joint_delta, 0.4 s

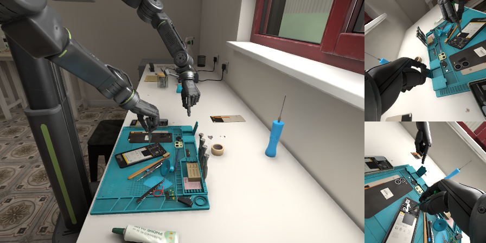R joints -21 61 -49 113 -33 -37 93, 248 -259 848, 3 6 -100, 100 9 3, 1, tips 11 32 104, 20 47 106, 5 45 105, -8 34 52, -18 34 47. L joints 58 -2 -120 53 114 -18 -45, 421 -119 842, -6 0 -100, -13 99 1, 0, tips 28 -65 79, 24 -89 104, 5 -33 54, -8 -32 49, -18 -31 46. Torso joints 924. Base. Camera 189 -866 1180, 24 86 -45, 96 -26 2

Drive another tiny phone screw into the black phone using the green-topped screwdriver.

R682584339440563783279499t501504499i499496499m500499500r500500500l500500500 L500500501500500500499500t500500500i500497498m500500500r500500500l500500500 B500500500
